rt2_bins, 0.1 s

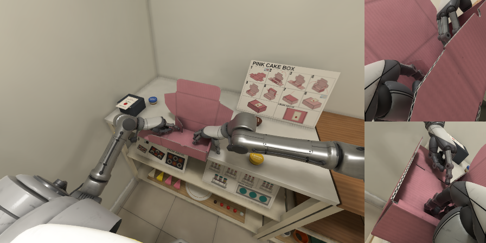R 552 102 875, 2 5 -100, 15 99 5, 104, tips 9 -10 133, 25 113 135, 7 112 136, -11 113 132. L 560 326 858, 31 -28 -91, -66 62 -42, 0, tips 27 -85 102, 32 -121 130, 6 -44 70, -11 -41 63. Base. Head 25 43. Camera 127 34 1434, 66 30 -69, 42 -91 0

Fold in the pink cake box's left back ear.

0 128 128 128 128 128 128 0 128 128 128 128 128 128 127 129 127 128 128 128 123 142 131 131 130 127 254 128 128 128 128 129 129 128 128 128 128 128 128 128 128 128 128 128
